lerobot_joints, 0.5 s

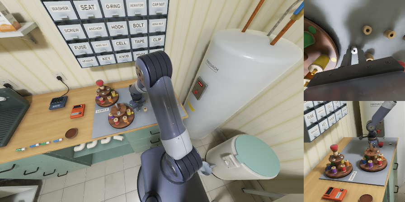R joints -19 45 91 0 44 -11, 490 149 25, 0 0 -100, 50 -87 0, 20. Torso joints 560. Base. Camera 23 145 700, 61 -13 -78, -20 -98 1
{"j1.pos": -18.8, "j2.pos": 45.1, "j3.pos": 91.0, "j4.pos": -0.1, "j5.pos": 43.6, "j6.pos": -11.1, "grip.pos": 18, "t1.pos": 560.1, "forward.pos": 0.0, "left.pos": 0.0, "turn_left.pos": 0.0}

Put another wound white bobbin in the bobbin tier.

{"j1.pos": -19.0, "j2.pos": 40.5, "j3.pos": 90.3, "j4.pos": -0.1, "j5.pos": 48.9, "j6.pos": -12.9, "grip.pos": 0, "t1.pos": 560.2, "forward.pos": 0.0, "left.pos": 0.0, "turn_left.pos": 0.0}
